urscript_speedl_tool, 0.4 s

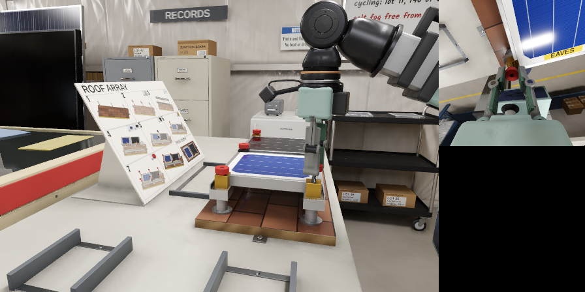R 168 150 520, 0 100 0, 50 0 86, 25. Base. Camera 1157, 0 22 98, 100 0 0

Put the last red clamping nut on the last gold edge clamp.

speedl(in_tool([0.000, 0.000, 0.017, 0.00, 0.00, 0.00]), a=5)
rq_move(213)
set_base([0.000, 0.000, 0.000])
